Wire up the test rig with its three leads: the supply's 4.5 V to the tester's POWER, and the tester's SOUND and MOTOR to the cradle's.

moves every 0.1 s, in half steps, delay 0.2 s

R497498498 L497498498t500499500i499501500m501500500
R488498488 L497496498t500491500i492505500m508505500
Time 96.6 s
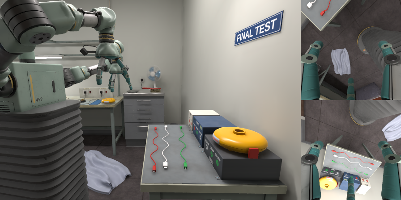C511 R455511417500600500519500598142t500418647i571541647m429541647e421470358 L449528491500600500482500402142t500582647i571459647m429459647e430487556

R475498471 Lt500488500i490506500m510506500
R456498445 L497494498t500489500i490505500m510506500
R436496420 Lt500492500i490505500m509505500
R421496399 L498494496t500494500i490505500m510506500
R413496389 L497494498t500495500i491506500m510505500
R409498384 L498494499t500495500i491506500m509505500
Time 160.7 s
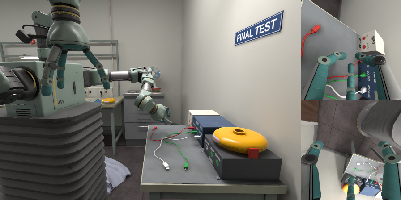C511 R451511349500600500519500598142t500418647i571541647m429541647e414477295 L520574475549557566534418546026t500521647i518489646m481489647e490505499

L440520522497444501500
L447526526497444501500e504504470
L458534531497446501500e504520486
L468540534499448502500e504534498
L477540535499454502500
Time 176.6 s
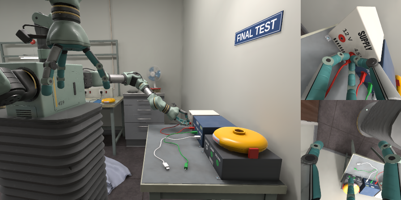C511 R450511349500600500519500598142t500418647i571541647m429541647e413478295 L559585496584554501554416499009t500508645i514495646m486495646e469516540

Lt500507502i502497501
Lt500506502i500498501m500498501
L497496501
L493494500
L484490500500502500500
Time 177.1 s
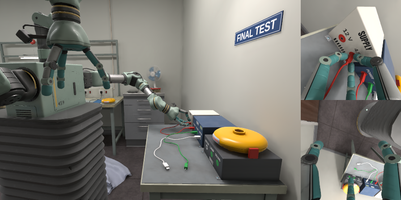C511 R451511349500600500519500598142t500418647i571541647m429541647e414478295 L558585496584554501554416499019t500517647i516491646m484491646e469516540

L471482494499506502500t500505500i503498500m497498500
L451472484497514501500t500506500i504497500m496497500
L431460470497522501500
L415454447497532501500
L406450427499540502500
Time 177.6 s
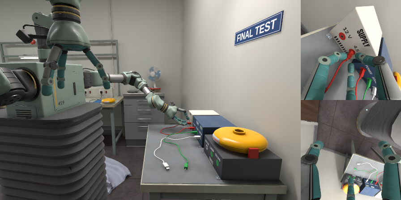C511 R451511349500600500519500598142t500418647i571541647m429541647e414478295 L553582494584554497554416497028t500522647i519489646m481489646e465515544

L405454405499548502500
L407460390501552503500
L413470377501554503500e505480496
L417476370501554503500e520476482
L420484365501554503500
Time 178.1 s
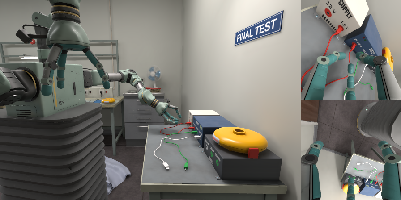C511 R450511349500600500519500598142t500418647i571541647m429541647e414478295 L535574474578555470552417480029t500523647i520488646m480489647e460511548

L424488363501554503500
L429494362501552503500
L433500359501552503500
L437506357501554503500
L440512356502554501500
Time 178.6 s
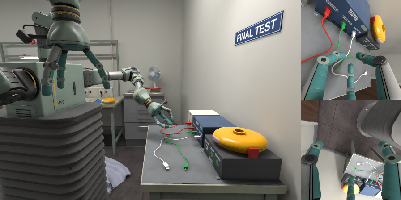C511 R451511349500600500519500598142t500418647i571541647m429541647e414477295 L523573450564557449544418464029t500523647i520488646m480489647e468508541

L445518355502554501500
L450524355502554501500
L458532360502552501500
L468540368502550501500
L477544388500542500500
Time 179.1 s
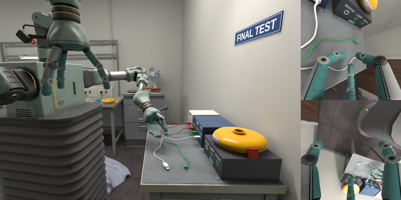C511 R451511349500600500519500598142t500418647i571541647m429541647e414477295 L513577423543558431530419450029t500523647i520488646m480489647e480508524

L486542412500534500500
L491532441499524502500
L496520465
L499510483
hold
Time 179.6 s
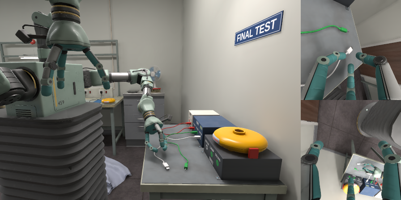C511 R451511349500600500519500598142t500418647i571541647m429541647e414477295 L510585406526559424520419445029t500523647i520488646m480489647e487512510

L499500497
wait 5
L498498503
hold
hold
L500502496
L504508486
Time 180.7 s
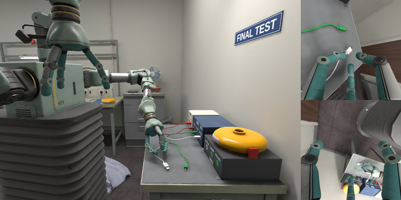C511 R450511349500600500519500598142t500418647i571541647m429541647e414477295 L510586405526559423519419444029t500523647i520488646m480489647e487512509

L510518471
L515526460
L513532459
L512534465
L507532474
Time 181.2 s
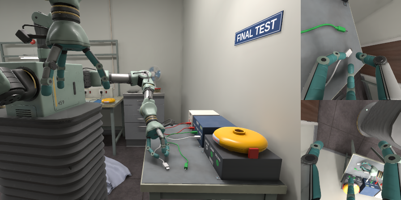C511 R451511349500600500519500598142t500418647i571541647m429541647e414477295 L512589400525559423519419444029t500523647i520488646m480489647e489516504

L503528483t500496500i497502500m503502500
L501520491t500495500m504503500
L499514497t500495500i496502500m504503500
L498508499t500495500i496501500m504502500
L497508501t500495500i497501501m505501500
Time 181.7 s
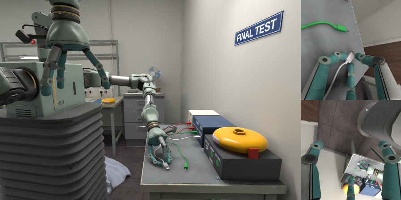C511 R450511349500600500519500598142t500418647i571541647m429541647e414477295 L513594396526559423519419445020t500518647i516492646m484492646e489521500

Lt500495500i501497501m500498500
Lt500495500
Lt500495500i501496500
Lt500495500i501496501
L499504502t500495500
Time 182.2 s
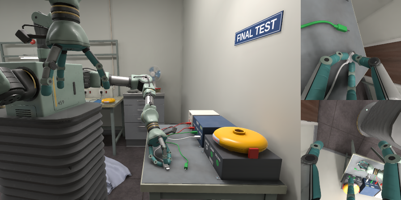C511 R450511349500600500519500598142t500418647i571541647m429541647e414477295 L513595396526559423519419445013t500510647i516494645m484494646e489521500

Lm500497501
Lt500493496i491502496m510503496
Lt500486490i481508489m519508489
Lt500481487i475512484m526512483
Li476511485
Lt500484489
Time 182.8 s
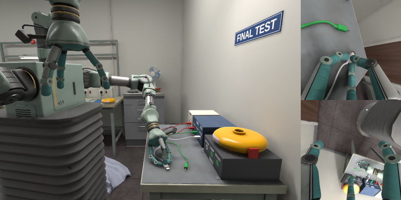C511 R450511349500600500519500598142t500418647i571541647m429541647e414477295 L513595396526558423519419445007t500505645i514495644m486495645e489522500

Li476509485
Lm524510484
L498498503t500484490
L498492503
L497480505500494500500
L499466506500488500500
L502450508500478500500
L507440511498470499500
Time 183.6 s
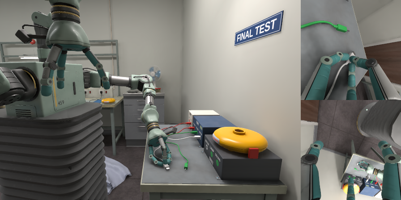C511 R451511349500600500519500598142t500418647i571541647m429541647e414477295 L513594396526559423520419445006t500504644i514495644m486495645e489520500

L513438517499460497500t500486491m525510484
L521442524499454497500
L530450532499450497500
L537462536498448499500
L544472539497448498500
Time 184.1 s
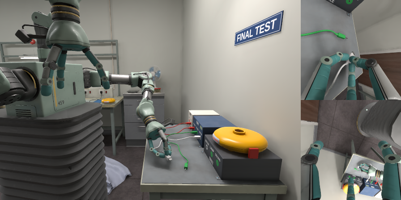C511 R450511349500600500519500598142t500418647i571541647m429541647e414477295 L517583400545558432532419452006t500504644i514495644m486495645e489516502

L548482541497448498500t500487491m526509483
L551490540498446496500
L554498538499446497500
L556502534499446497500
L560508532499446497500t500488493i475510484
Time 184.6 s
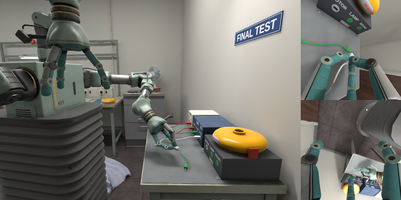C511 R451511349500600500519500598142t500418647i571541647m429541647e414477295 L525580406564556448544417465006t500503644i514495644m486495645e489518501

L561510530499446497500
L562514526499446497500
L562516521499448497500
L561516516499448497500
L556516513499454497500
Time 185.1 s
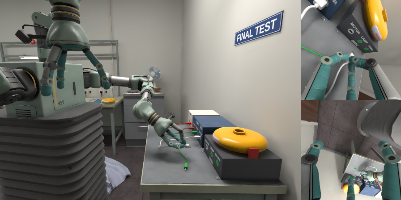C511 R451511349500600500519500598142t500418647i571541647m429541647e414477295 L537582413579555473552417482006t500503644i514495644m486495645e490523493

L549514508499460497500i474509484m527509483
L536510506499470497500
L527506502499480497500
hold
hold
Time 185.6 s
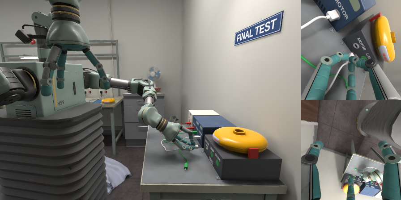C511 R451511349500600500519500598142t500418647i571541647m429541647e414477295 L548585415584554495554416497006t500503644i514495645m486494645e491528483

L501498503500498500500t500489494i473509483m527509482
hold
hold
hold
hold
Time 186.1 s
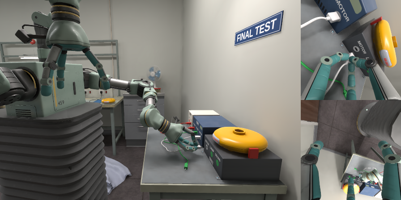C511 R450511349500600500519500598142t500418647i571541647m429541647e414477295 L549586415584554497554416498006t500503644i514494645m486494645e491528482

L499498502
L499498502499498497500
L502498501
L503498502499498495500
L512496500499498495500t500490494i473509482m528509481
L521496501
L525496501
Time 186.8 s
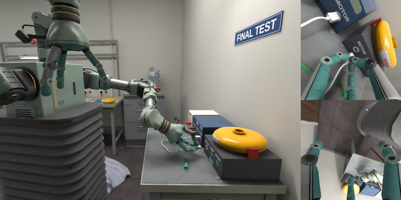C511 R450511349500600500519500598142t500418647i571541647m429541647e414477295 L550586415585552498552415499006t500503644i514494645m486494645e490529481

L527498502
L522496502e502492489
L518496501
L511496502
Lt500491495i473508483
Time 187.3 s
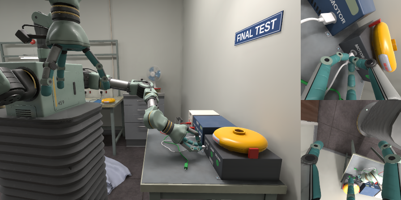C511 R450511349500600500519500598142t500418647i571541647m429541647e414477295 L554586415586552498552414499006t500503644i514494645m486494645e491529480

hold
hold
L510498503
L513496506
L515494507
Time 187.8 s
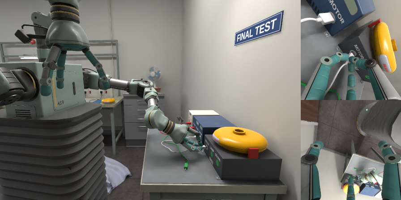C511 R450511349500600500519500598142t500418647i571541647m429541647e414477295 L554586415586552498552414499006t500502644i514494645m486494645e491528479

L516492508t500493496i473509482m528509481
L515492507
Lt500494496
L513496506
L513502506
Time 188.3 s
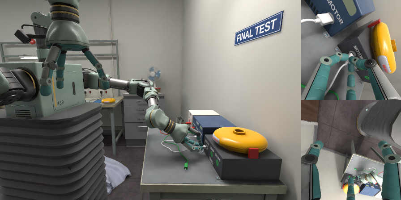C511 R450511349500600500519500598142t500418647i571541647m429541647e414477295 L555585415585552498552415499005t500502644i514493644m487493645e491528480

L513506506t500495497
hold
L512500507
L512494507
Lt500495498i472509482
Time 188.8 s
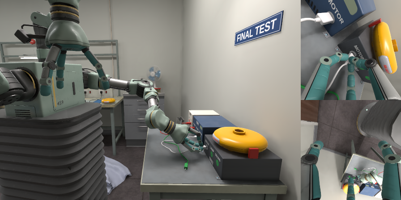C511 R450511349500600500519500598142t500418647i571541647m429541647e414477295 L555586415585552498552415499006t500502643i514493644m487493645e491528479

hold
Lm529509481
Lt500496498
hold
hold
L513492506
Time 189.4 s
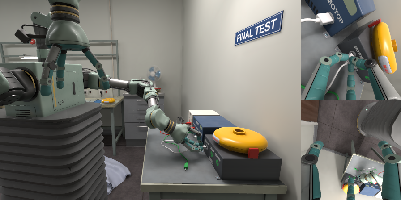C511 R450511349500600500519500598142t500418647i571541647m429541647e414477295 L555586415585552498552415499006t500502644i514493644m486493645e491528480

L513488506
Lm529510480
hold
L512498507
L512502507
L512506507
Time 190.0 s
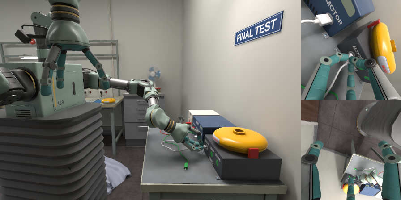C511 R450511349500600500519500598142t500418647i571541647m429541647e414477295 L555585415585552498552415499006t500502644i514493644m487493644e491527480

hold
L513498506
L513492506
L509488505
L508486507
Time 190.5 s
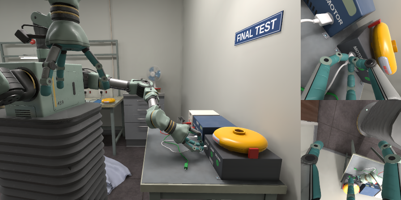C511 R450511349500600500519500598142t500418647i571541647m429541647e414477295 L556586415585552498552415499006t500502644i514493644m487493644e491528479

L506492506
L506498506
L506502506m530509480
L506504506
L508502507
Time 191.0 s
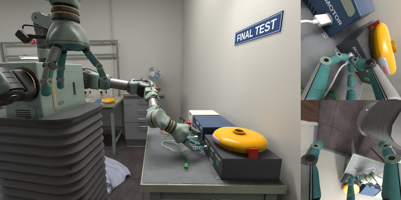C511 R450511349500600500519500598142t500418647i571541647m429541647e414477295 L556585415585552498552415499006t500502644i514493644m487493644e491528480

L509496505i471509481
L508494507
hold
hold
hold
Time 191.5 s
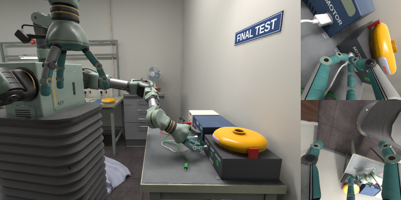C511 R450511349500600500519500598142t500418647i571541647m429541647e414477295 L556585415585552498552415499006t500502644i514493644m487493644e491528480

hold
L509494505m530509479
L510494506
hold
L509496505
L506496506
L501496505
L499496506t500496498
L494496506
hold
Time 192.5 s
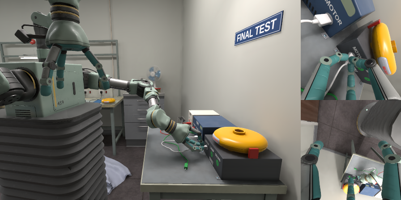C511 R450511349500600500519500598142t500418647i571541647m429541647e414477295 L556585415585552498552415499006t500502644i514493644m487493644e491528480

hold
Lm530509479
hold
hold
Lt500498499i485505492m516506491
Lt500499500i499500500m501500500
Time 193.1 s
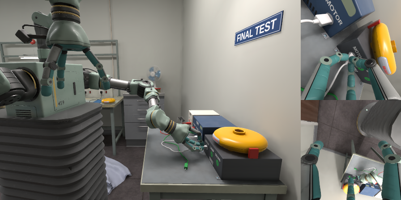C511 R451511349500600500519500598142t500418647i571541647m429541647e414477295 L556585415586551498551414500006t500503644i514493644m486493645e491528480

Lt500501500i501499500m499499500
Lt500503500i502499500m499498500
Lt500504499i503498499m498498499
Lt500511501i505496501m496497500
Lt500513501m495495500
Lt500511502i502498502m496496501
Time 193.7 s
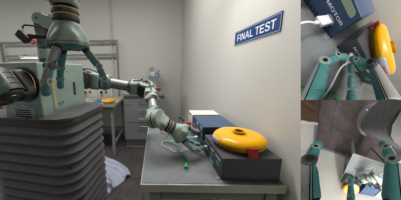C511 R450511349500600500519500598142t500418647i571541647m429541647e414477295 L556585415586551498551414500014t500507644i517492644m482491645e491528480

L496496502t500506501i498500501m499499501
L495496501t500503501m502501501
L489494503500502500500i498501500m504502500
L485490502500504500500m504502500
L476486504500510500500t500502500i501499500m501500500
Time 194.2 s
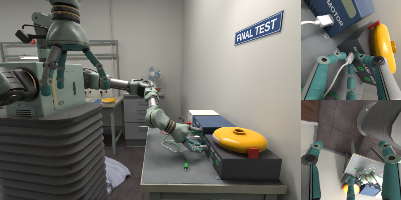C511 R450511349500600500519500598142t500418647i571541647m429541647e414477295 L556585415586551498551414500027t500520646i518489646m479488646e491528480

L472482504500518500500
L469480505502530501500
L469480505501540503500
L471480506501548503500e498460569
L472482504501554503500
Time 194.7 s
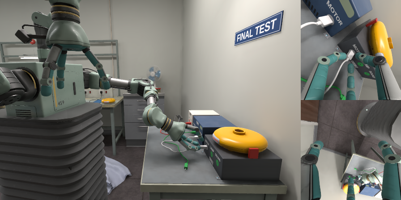C511 R450511349500600500519500598142t500418647i571541647m429541647e414477295 L551582415585552488551414493028t500522647i519489646m481489646e491525487

L473482502501556503500
L474484501501558503500
L473486498501558503500
L473488498501558503500
L474492496501558503500
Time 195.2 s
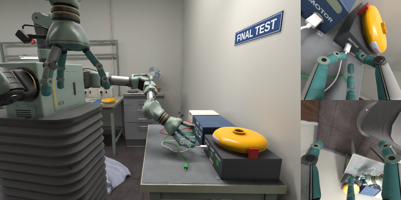C511 R450511349500600500519500598142t500418647i571541647m429541647e413478295 L547580415576553463548415476028t500522647i519489646m481489646e489518500

L475492494501558503500
L476496493501558503500
L477498488501558503500
L477502488503556502500
L480504486503556502500
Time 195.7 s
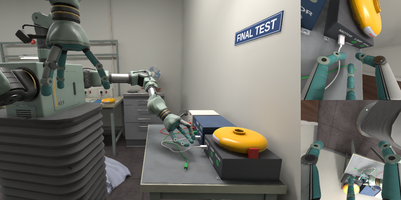C511 R450511349500600500519500598142t500418647i571541647m429541647e413477295 L542579412557555439537416460028t500522647i519489646m481489646e488512507

L480506486503556502500
L484508483503558502500
L486510485503558502500
L487512483502558501500
L491514483502556501500
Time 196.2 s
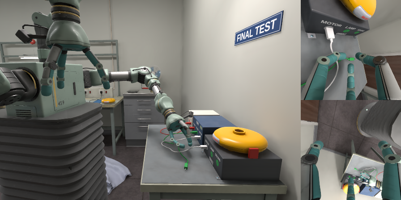C511 R451511349500600500519500598142t500418647i571541647m429541647e414477295 L538581409531557424521418447028t500522647i519489646m481489646e489508503

L491516483502554501500
L493514484502550501500
Re502500501 L494512487502542501500e509544442
L495510490502532501500e505542456
L495508492502520501500e504540470
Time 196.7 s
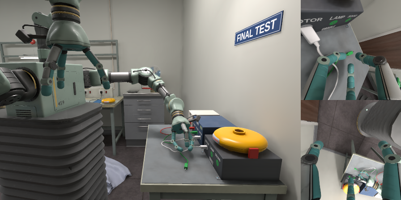C511 R451511349500600500519500598142t500418647i571541647m429541647e413477295 L536584406503558419501419442028t500522647i519489646m481489646e491512493

L496504495502512501500
L497502498
hold
hold
hold
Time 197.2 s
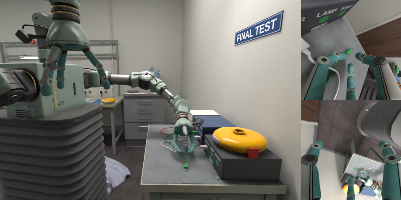C511 R450511349500600500519500598142t500418647i571541647m429541647e413477295 L536586404492559420495419441028t500522647i519489646m481489646e491516490

hold
L497502493
L496508484
L494518468
L493524458
L492530455
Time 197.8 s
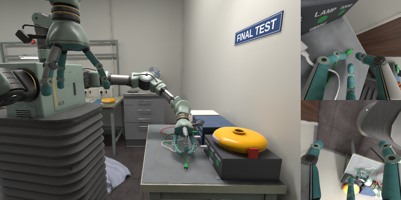C511 R450511349500600500519500598142t500418647i571541647m429541647e413477295 L536587402492559420495419441028t500522647i519489646m481489646e491518488

L493532461
L495532474
L496530484t500496500i497502500m503502500
L495522492t500495500m504502500
L497514498t500495500i496503500m504502500
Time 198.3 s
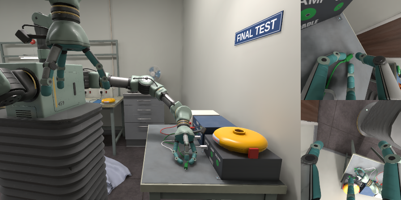C511 R451511349500600500519500598142t500418647i571541647m429541647e413477295 L535593395492559420495419441027t500521647i518489646m481489646e491523482

L497510501t500495500i497501501m504501501
L497508501t500495500i496500501m504500501
R499498502 Lt500495500i496500501m504500501
L496506500t500495500i495500500
Lt500495500i500497500m501497500
